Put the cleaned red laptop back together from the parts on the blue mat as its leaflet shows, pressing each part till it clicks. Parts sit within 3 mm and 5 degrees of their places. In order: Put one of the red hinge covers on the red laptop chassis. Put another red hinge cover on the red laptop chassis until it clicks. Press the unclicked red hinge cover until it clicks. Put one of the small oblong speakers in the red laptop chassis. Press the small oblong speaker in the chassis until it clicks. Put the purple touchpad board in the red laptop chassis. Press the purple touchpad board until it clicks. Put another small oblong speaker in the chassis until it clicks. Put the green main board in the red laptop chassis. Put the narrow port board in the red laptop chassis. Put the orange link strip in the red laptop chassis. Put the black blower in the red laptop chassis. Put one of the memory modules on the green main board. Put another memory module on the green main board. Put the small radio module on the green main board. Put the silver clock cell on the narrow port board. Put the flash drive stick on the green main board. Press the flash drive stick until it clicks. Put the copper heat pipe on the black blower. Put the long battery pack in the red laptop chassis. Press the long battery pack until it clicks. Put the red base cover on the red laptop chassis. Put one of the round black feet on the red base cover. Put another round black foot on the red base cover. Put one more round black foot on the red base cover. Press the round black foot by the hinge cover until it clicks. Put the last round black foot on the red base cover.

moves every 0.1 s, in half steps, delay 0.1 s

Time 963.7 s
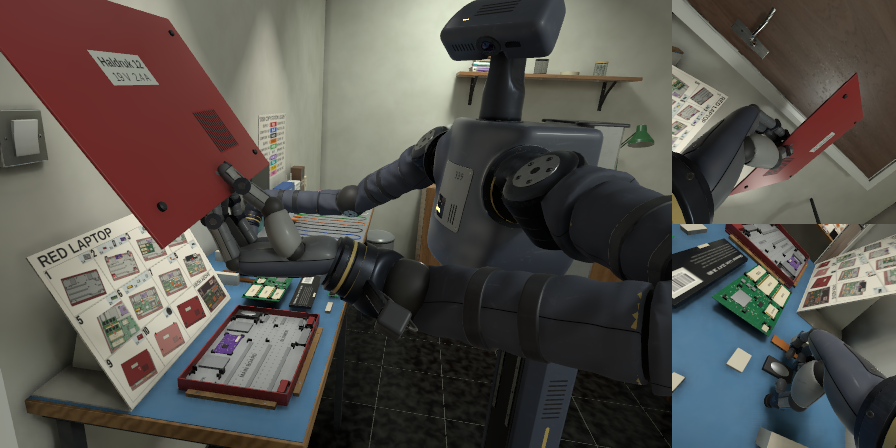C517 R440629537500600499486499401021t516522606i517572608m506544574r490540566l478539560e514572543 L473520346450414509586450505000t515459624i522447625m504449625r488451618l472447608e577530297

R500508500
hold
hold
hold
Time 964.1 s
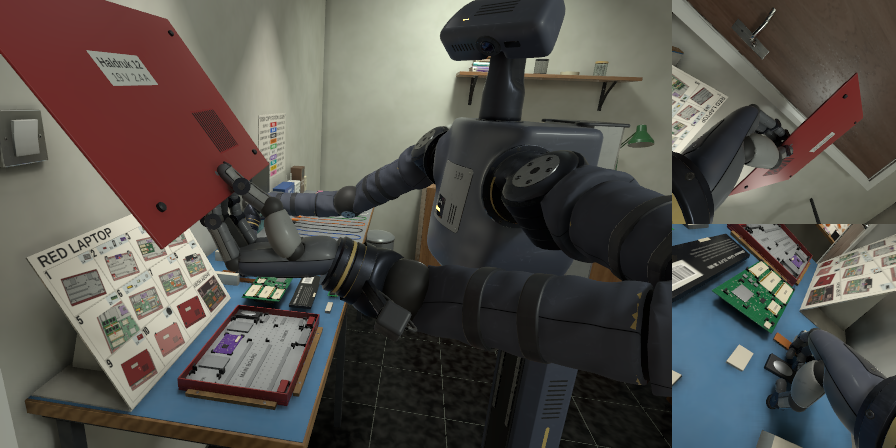C517 R440630537500600500486500401021t516522606i517572608m506544574r490540566l478539560e514572543 L473520346450414509586450505000t515459624i522447625m504449625r488451618l472447608e577530297

Rt501504500i501496500
Rt501505500i501495500
Ri501495500
Ri500495500
Rt500501500i500495500
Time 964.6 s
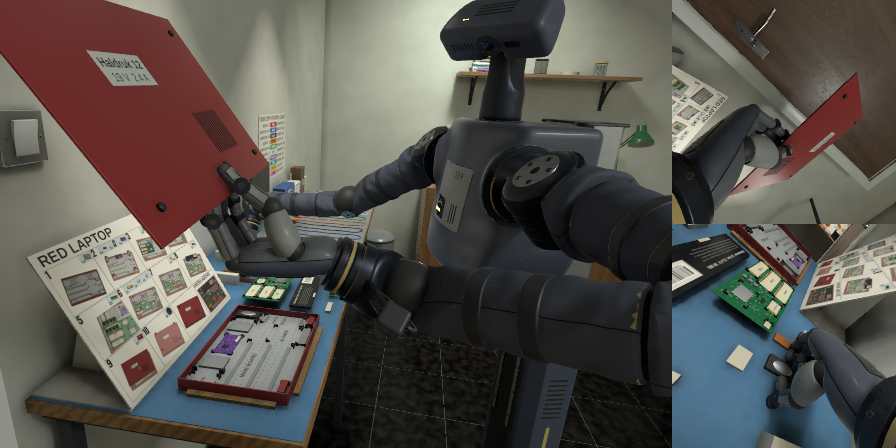C517 R440630537500600500486500401014t517526606i518567608m506544574r490540566l478539560e514572543 L473520346450414509586450505000t515459624i522447625m504449625r488451618l472447608e577530297

Rt500502500i500495500
Rt501503500i501495500
Rt500500499i500499499
Rt500502499i501497498m500500498r500500498l501500498
Rt500503498i501496497m500500497r500500497l501500497 Lt503460475i498522488m501513493
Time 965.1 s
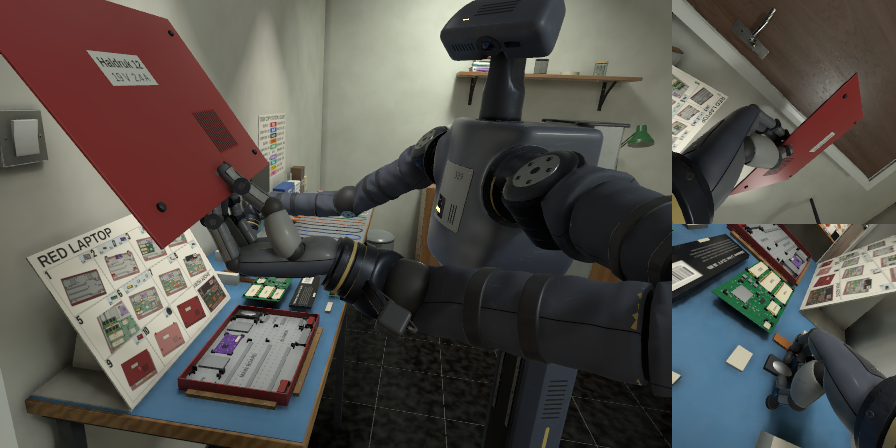C517 R440630537500600500486500401012t517527607i518564609m506544574r490540566l478539560e514572543 L473520346450414509586450505000t515459624i522447625m504449625r488451618l472447608e577530297

Rt500504498i501495498m500500497
Rt500504498i501494498m500500497r500500497l501500497
Rt500505498i501493497m500500497r500500497 Li499522489m500511494
Ri501492497m500500497l501501498
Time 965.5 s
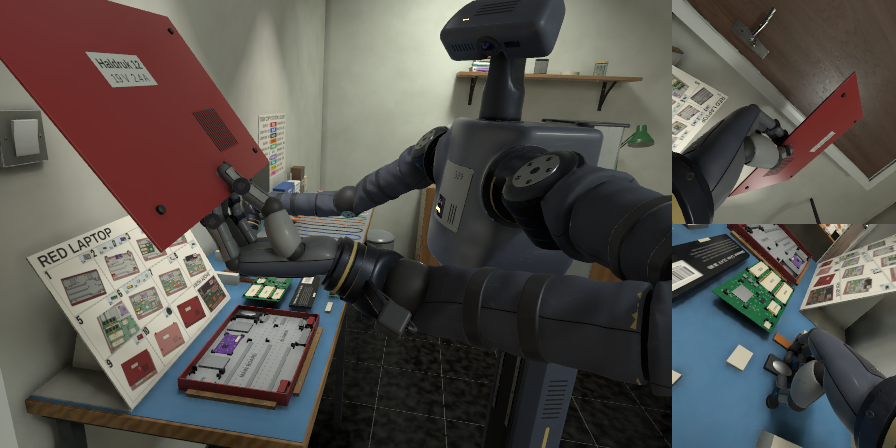C517 R440630537500600500486500401011t517528607i518564608m506544570r490540562l479539556e514572543 L473520346450414509586450505000t515459624i520447624m505449625r488452618l472447608e577530297

Rm500500497r500500497l500500498
R500500500 Lm499510495
R501490498m500500497r500501497l500500498
R501476496
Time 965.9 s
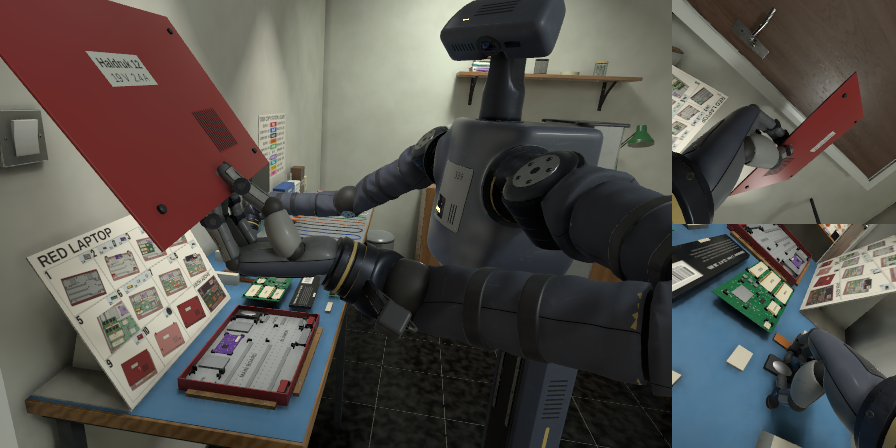C517 R440630537500600500486500401011t517528607i518564608m506544567r490540559l479539554e514572543 L473520346450414509586450505000t515459624i521447625m506449625r488451618l472447608e577530297

R499464482t500506497m500500497l500501498
R500460460499500502500
R501464433496500502500m500501498r500501499l500501499
R500468414494500501500
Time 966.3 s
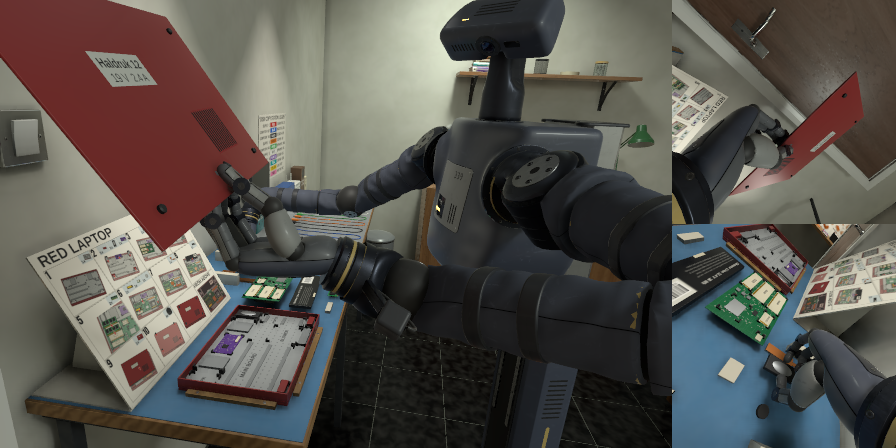C517 R440622530499600499486499401011t517528607i518564608m506544564r490541557l478540552e517574545 L473520346450414509586450505000t515459624i521447625m506449625r488451618l472447608e577530297

R498476403
R499482399494502501500r500501499l500501499
R501486397494502501500
R499488399494500501500
